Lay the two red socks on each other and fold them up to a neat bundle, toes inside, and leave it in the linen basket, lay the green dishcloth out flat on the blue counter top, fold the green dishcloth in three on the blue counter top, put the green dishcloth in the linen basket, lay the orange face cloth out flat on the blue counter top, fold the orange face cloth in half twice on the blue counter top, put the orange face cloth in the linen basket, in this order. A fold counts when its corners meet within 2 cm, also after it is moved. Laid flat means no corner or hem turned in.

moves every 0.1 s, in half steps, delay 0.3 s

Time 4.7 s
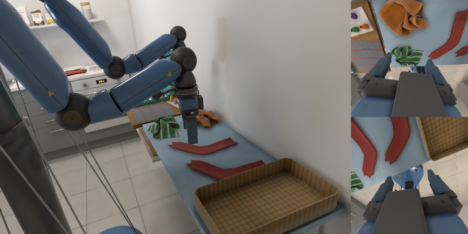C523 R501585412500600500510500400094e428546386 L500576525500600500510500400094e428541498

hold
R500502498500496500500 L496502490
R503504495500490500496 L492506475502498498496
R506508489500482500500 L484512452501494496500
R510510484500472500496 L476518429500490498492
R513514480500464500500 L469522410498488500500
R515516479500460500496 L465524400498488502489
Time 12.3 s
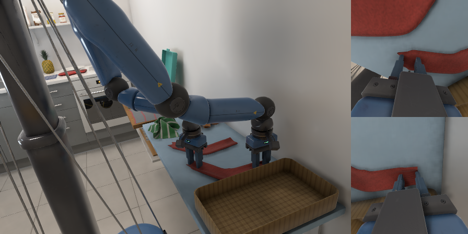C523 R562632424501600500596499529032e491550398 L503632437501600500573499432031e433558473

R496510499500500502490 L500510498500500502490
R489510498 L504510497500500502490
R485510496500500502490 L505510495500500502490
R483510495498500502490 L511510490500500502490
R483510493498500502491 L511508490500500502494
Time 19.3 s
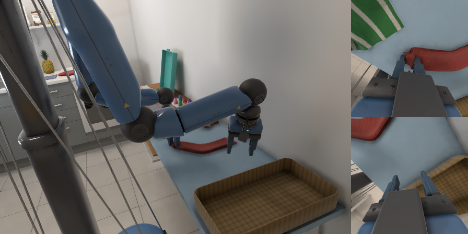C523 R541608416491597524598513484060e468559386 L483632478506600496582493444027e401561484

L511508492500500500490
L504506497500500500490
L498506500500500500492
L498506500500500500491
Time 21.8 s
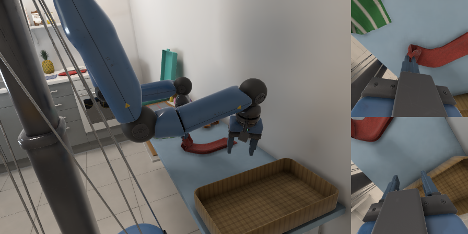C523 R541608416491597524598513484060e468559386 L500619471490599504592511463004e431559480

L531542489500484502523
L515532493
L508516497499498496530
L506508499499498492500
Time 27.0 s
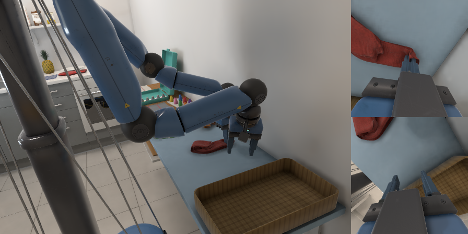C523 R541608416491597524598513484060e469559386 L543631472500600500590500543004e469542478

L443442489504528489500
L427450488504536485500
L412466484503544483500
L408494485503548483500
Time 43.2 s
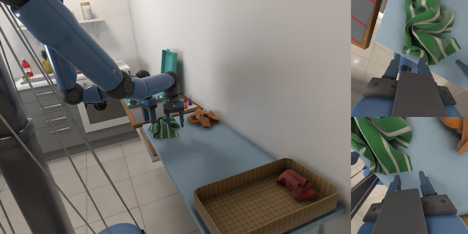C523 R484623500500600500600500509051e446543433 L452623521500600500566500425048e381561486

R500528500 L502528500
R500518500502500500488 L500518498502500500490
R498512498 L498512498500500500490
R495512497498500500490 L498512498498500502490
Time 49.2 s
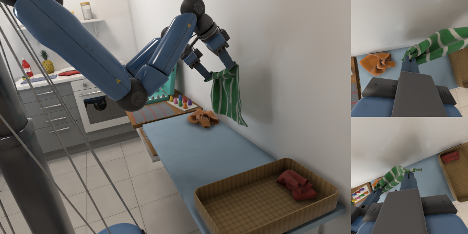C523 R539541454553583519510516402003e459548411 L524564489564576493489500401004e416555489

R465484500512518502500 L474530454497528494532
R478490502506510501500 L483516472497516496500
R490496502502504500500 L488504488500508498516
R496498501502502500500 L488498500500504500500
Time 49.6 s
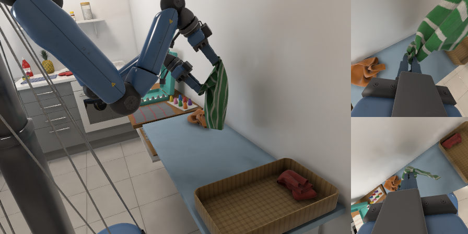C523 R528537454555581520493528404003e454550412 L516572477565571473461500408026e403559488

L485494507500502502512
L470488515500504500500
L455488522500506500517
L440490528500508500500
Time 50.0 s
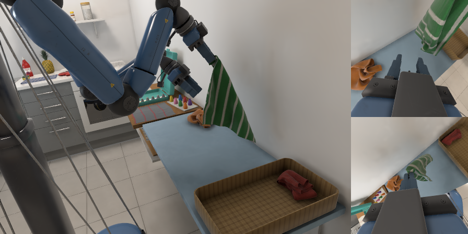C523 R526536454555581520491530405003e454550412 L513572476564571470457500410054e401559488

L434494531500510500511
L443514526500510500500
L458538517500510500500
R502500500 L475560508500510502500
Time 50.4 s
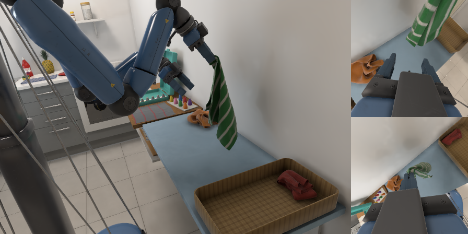C523 R527536454555581520491530405003e454550412 L501570482562571466452500412079e392561489

R502502500 L486574502500510502500
R502510500498500502500 L492572499500508500500
R500518500499500504500 L493562497500506500500
R498530500497500507500 L497544492
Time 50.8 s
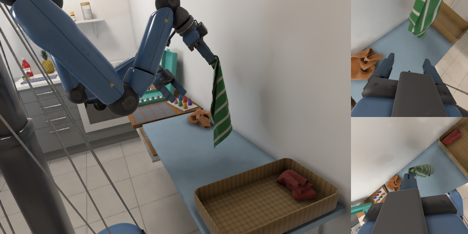C523 R527536454555581520491530405003e454550412 L494582484559571461445500417079e385561488

R498542500497500509500 L500530490
R500544500498500511500 L502520489
R500544498496500511500 L504516489
R500532498497500509500 L503510491
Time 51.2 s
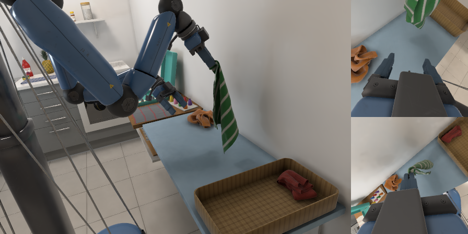C523 R527543454551584519490527404003e452551410 L494593483558571459443500418079e383561487

R500520500499500504500 L501506496
R500510500
R498502500
hold
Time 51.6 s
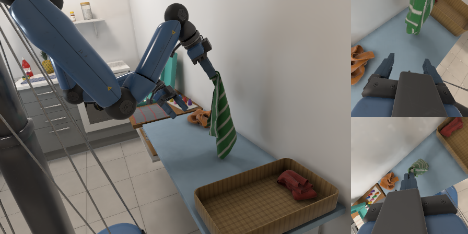C523 R527550454546587517489525404003e451552409 L494596481558571460443500418079e383561487

hold
hold
hold
hold
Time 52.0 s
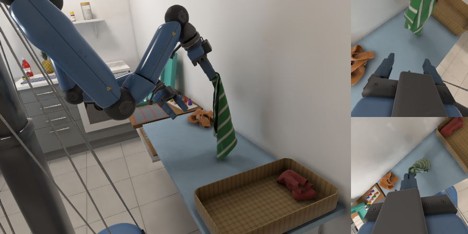C523 R527551454546587517489524404003e451552409 L494596481558571460443500418079e383561487

hold
hold
hold
hold
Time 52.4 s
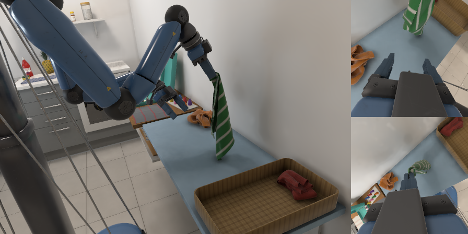C523 R527551454546587517489524404003e451552409 L494596481558571460443500418079e383561487

hold
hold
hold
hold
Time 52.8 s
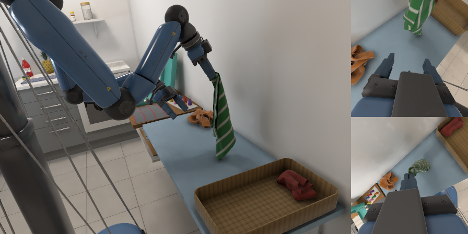C523 R527551454546587517489524404003e451552409 L494596481558571460443500418079e383561487

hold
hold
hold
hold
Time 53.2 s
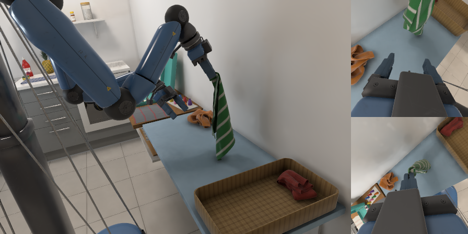C523 R527550454546587517489524404003e451552409 L494596481558571460443500418079e383561487

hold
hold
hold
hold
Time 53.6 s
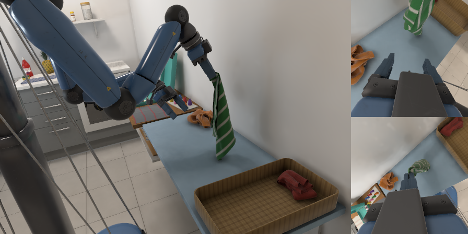C523 R527551454546587517489524404003e451552409 L494596481558571460443500418079e383561487

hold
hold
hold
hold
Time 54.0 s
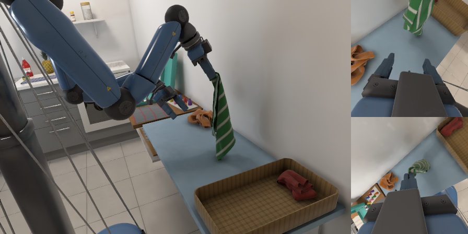C523 R527551454546587517489524404003e451552409 L494596481558571460443500418079e383561487

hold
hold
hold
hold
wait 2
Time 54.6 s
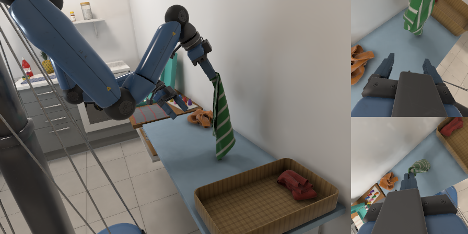C523 R527551454546587517489524404003e451552409 L494596481558571460443500418079e383561487

L504500489498490498497
L510500476497478496487
L518500461499462496500
L524500449499450494481
L530498448497448492500
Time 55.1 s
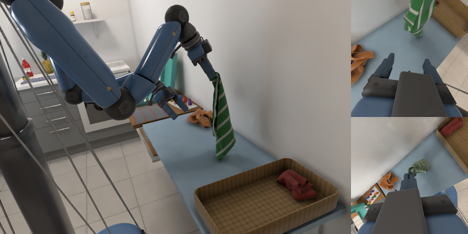C523 R527551454546587517489524404003e451552409 L495596479562570464450500414075e381561487

L535498452497448492500
L541498455499450492492
L550500457501450492500
L547498464501456492500
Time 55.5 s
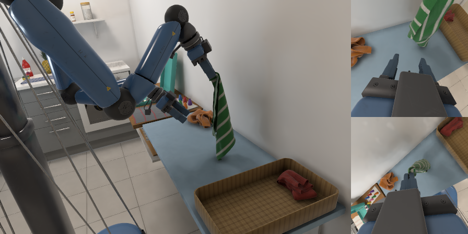C523 R526550454546587517489524404003e451552409 L502596468574567490486500401056e380561487

L534496474499468492500
L520498487499482496500
L507498495500492500500
L500498500500498500497
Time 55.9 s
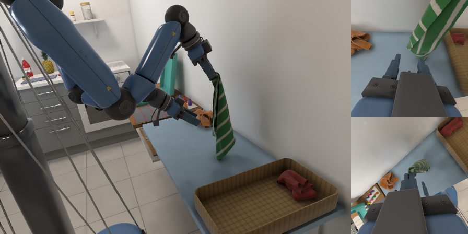C523 R527551454546587517489524404003e451552409 L512596459577562514517500401048e392561483

hold
L498500502
hold
hold
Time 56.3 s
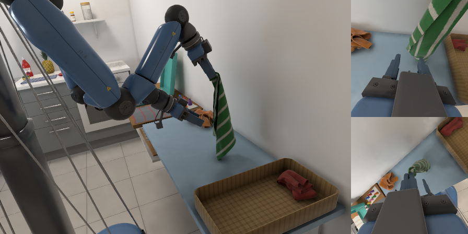C523 R527550454546587517489524404003e451552409 L513595459577562516521500402046e394560482

hold
hold
hold
hold
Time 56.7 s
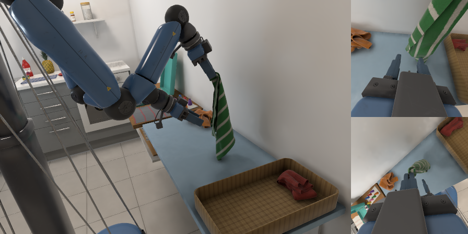C523 R527551454546587517489524404003e451552409 L513595459577562516521500402045e394560482

hold
hold
hold
hold
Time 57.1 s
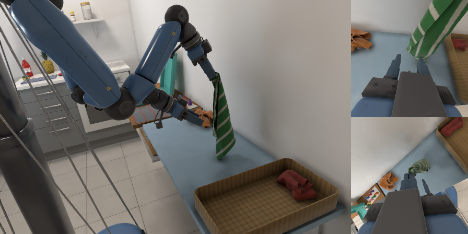C523 R527551454546587517489524404003e451552409 L512595459577562516521500402045e394560482

hold
L502500500500498500495
L511500502507492503500
L521498505515486506486
L534496507523482506500
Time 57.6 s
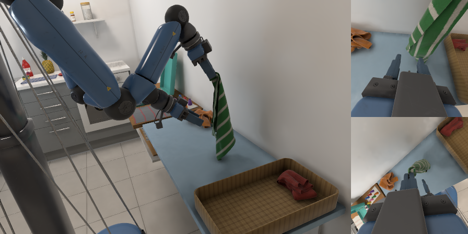C523 R527551454546587517489524404003e451552409 L512596459577562517521500402045e394560482

L540498508527478506496
L534504511519484505500
L526510512509492503500
L521516515
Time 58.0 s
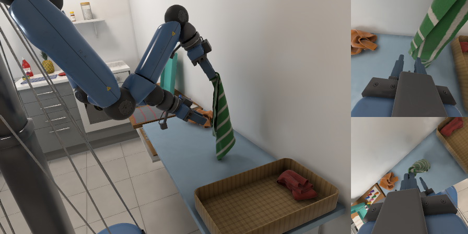C523 R527550454546587517489524404003e451552409 L518595460572561533531514406030e406557475

L520516513
L520518513
L520516513
L516514510
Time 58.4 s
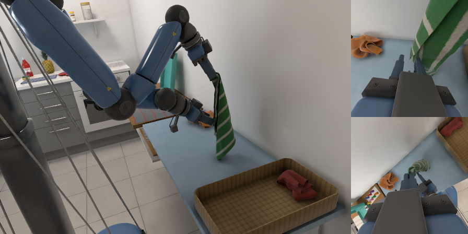C523 R527551454546587517489524404003e451552409 L524598463568560542537521409030e413555473

L511510506500500500470
hold
hold
hold
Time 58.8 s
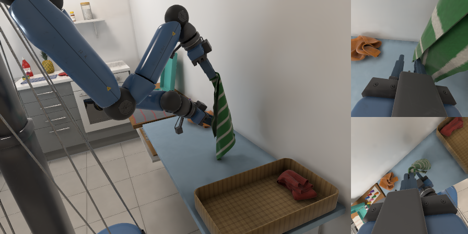C523 R527551454546587517489524404003e451552409 L528602466569560541537521409030e416554473

hold
hold
hold
hold
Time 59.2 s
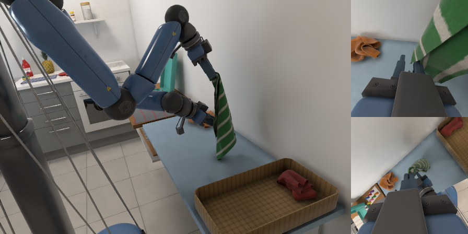C523 R527550454546587517489524404003e451552409 L529602466569560541537521409011e416554473

hold
hold
hold
hold
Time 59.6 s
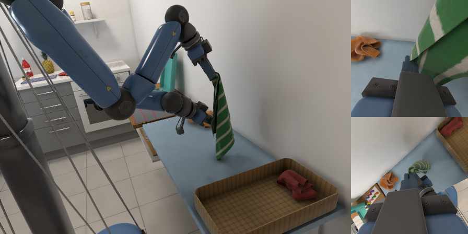C523 R527551454546587517489524404003e451552409 L529602466569560541537521409002e416554473

hold
hold
hold
hold
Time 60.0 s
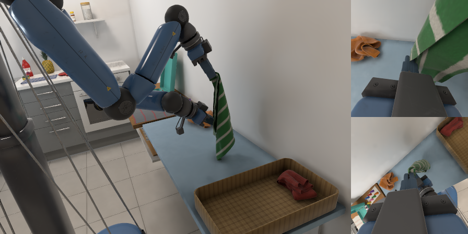C523 R527551454546587517489524404003e451552409 L528602466569560541537521409002e416554473

L500498502500502500500
R502500500498498500500 L497494509501508506500
R506500497496496501500 L493486519502514512500
R512500496496492499500 L492476538503526520500
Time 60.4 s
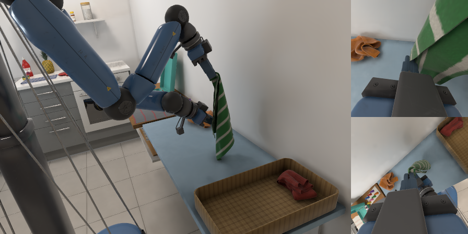C523 R527551454546587517489524404003e451552409 L529602466569560541537521409002e416554473

R516500497493486497500 L490466552507536527500
R520500497491484497500 L493456558511544531500
R526500496491484497500 L498452559516550534500
R530502497491484495500 L503450556520550533500
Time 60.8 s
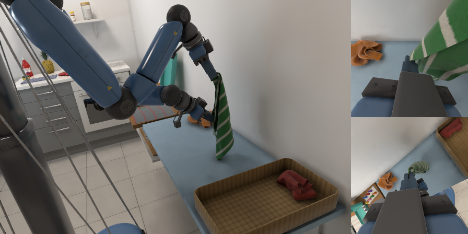C523 R529551454545588516494522403003e453551409 L527598472567567532520526405002e411556478

R534502498491484495500 L508446551523550531500
R536500498491484495500 L512442547527550526500
R536500500491484495500 L515440544528552524500
R539500502493486495500 L517438542530552521500
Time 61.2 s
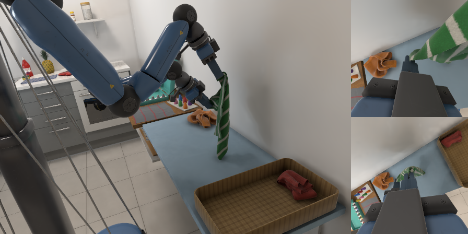C523 R534551453546587516507515401003e456550410 L527587485558580518478537410002e416555484

R541500503493486493500 L521434541531550517500
R543500503493484493500 L524432537533546513500
R545500503493484493500 L528430532530542509500
R545500503495486495500 L531428527523534506500
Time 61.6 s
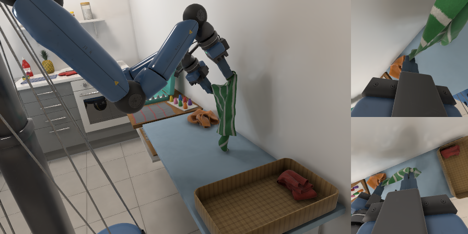C523 R543551453547587516518508402003e461547411 L530574494550585515439547436002e427549487

R541500503495488495500 L530432523517524503500
R531500503495490495500 L523448516510514500500
R519500503497492496500 L516466510504506499500
R508498501 L507482503
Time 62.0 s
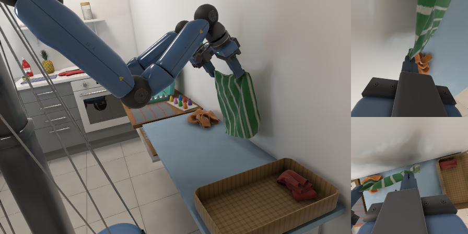C523 R553552454549586517530503405003e466544411 L537558501549585518422552466002e437543489

hold
hold
hold
hold
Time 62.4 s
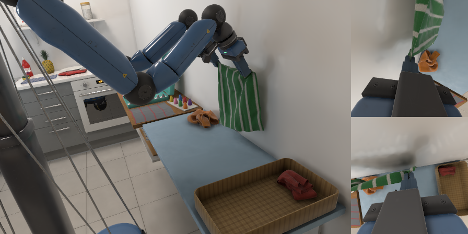C523 R557552455549585518534500406003e467543412 L540552503550585518420553471002e440540489

hold
hold
hold
hold
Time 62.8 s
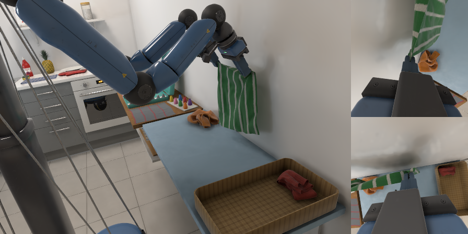C523 R557552455550585518534500406003e467543411 L540552503550585518420553471002e440540489

hold
R500520500498500502500 L500520500501500504500
R500544498497500507500 L498544500499500506500
R493570497496500511500 L494568499496502511500
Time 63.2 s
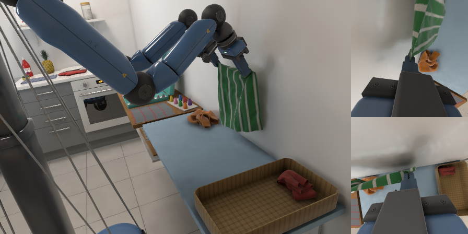C523 R557552455550585518534500406003e467543411 L540552503550585518420553471002e440540489

R485586494494500515500 L487586496493502517500
R468590489491500522500 L468590489493500521500
R448588482490500524500 L446586482491500522500
R437584476492500524500 L436584478491500522500
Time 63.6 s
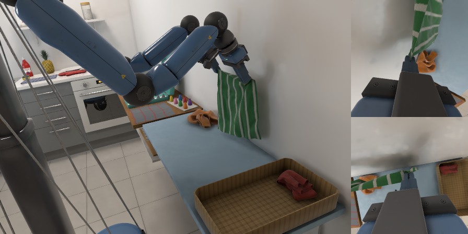C523 R556563454544588516534500406003e465544410 L539564503544589516417546470002e439542490

R433582475492500524500 L431582477493500519500
R431582475491500522500 L429580475
R431584475493500519500 L431578475
R431582475495500517500 L431578475502500498500
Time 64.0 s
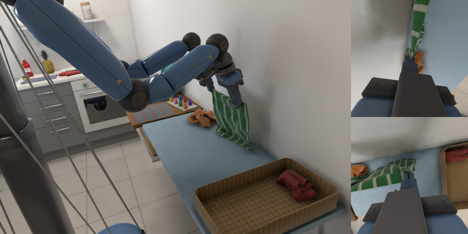C523 R545583450528596510534500406003e460548407 L528583499529595510410531468002e432547489

R431580475494500515500 L429578477503500495500
R431582475492500515500 L429578475501500494500
R431582475493500517500 L429576475501500492500
R431576475494500515500 L429572475504500487500
